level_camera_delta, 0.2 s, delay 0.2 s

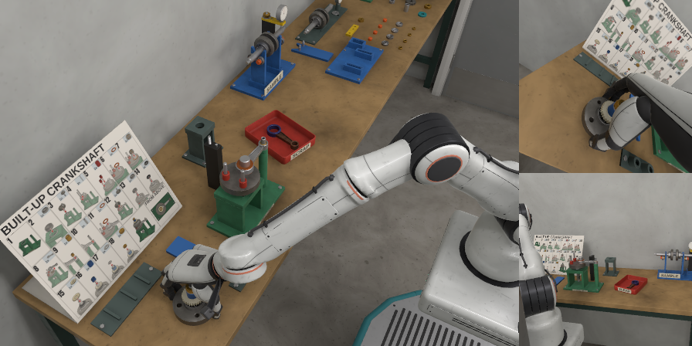R -156 1089 604, 1 100 0, -87 1 50, 98, tips 21 6 177, 34 125 178, 8 125 178, -14 58 81, -31 59 74. Base. Camera 1111, 0 73 69, 100 0 0

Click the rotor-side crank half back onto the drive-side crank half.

R501423507500500501486t502545494i498478499m500477496r500502498l500501499
